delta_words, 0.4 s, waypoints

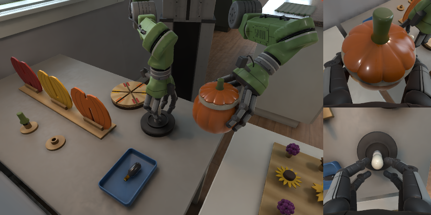R -4 447 488, 0 100 1, 70 0 71, 31, tips 18 -24 147, 18 23 146, -18 23 147, -18 -23 147. L 162 356 400, -65 72 -24, -34 0 94, 121, tips 19 69 148, 18 -68 147, -18 -67 147, -18 68 147. Base. Camera 528, 0 66 75, 100 0 0

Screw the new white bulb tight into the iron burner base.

R right 5 away 15 ccw 52 open 1i500500500m500499499r500500500 L up 1 tipaway 0 close 15t498481504i504548502m504536503r503449501 B500500500
